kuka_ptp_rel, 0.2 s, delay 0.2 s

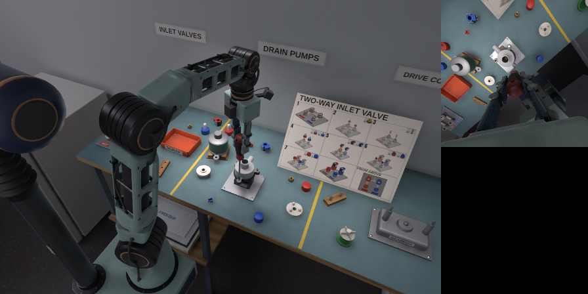R joints 72 5 62 97 -5 80 -160, 420 -101 244, 0 -1 -100, -49 -87 1, 31. Torso joints 297. Base. Camera -224 -368 868, 65 35 -68, 45 -89 -2

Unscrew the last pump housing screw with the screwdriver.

PTP_REL {A1 -6.33, A2 -0.80, A3 -7.21, A4 0.08, A5 1.03, A6 -0.15, A7 -1.03}
GRIP(0.0)
